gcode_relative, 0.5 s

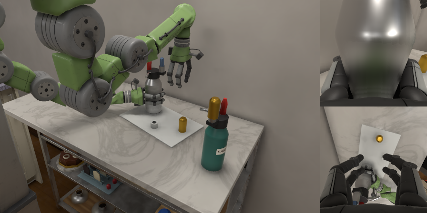R 559 -230 1142, 0 1 -100, -100 -5 0, 45, tips 18 -31 147, 18 31 147, -18 30 146, -18 -31 146. L 636 -102 1011, 68 -73 0, -73 -68 0, 30, tips 19 27 144, 18 -19 143, -18 -20 143, -18 19 143. Base. Camera -293 -674 1556, 74 46 -49, 54 -84 2

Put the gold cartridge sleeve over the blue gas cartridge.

T1 G91 G1 X-25.1 Y-28.3 Z-75.0 A-0.4 B0.1 C52.6 S45.0
T2 G91 G1 X0.1 Y-0.3 Z-0.1 A0.0 B0.0 C0.0 S15.1
